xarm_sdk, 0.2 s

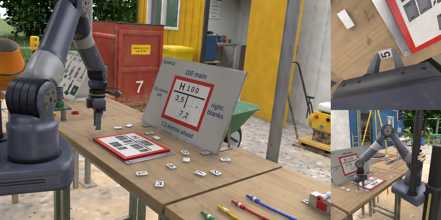R 310 384 45, 0 0 -100, 2 -100 0, 35. Base. Camera 70 -1060 486, 34 91 -24, 94 -34 6
arm.set_servo_cartesian([310.5, 383.9, 45.1, -180.0, -0.2, 1.2])
arm.set_gripper_position(268)
base.move(0.0, 0.0, 0.0)

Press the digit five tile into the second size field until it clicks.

arm.set_servo_cartesian([338.3, 355.8, 59.5, -180.0, -0.2, -11.3])
arm.set_gripper_position(3)
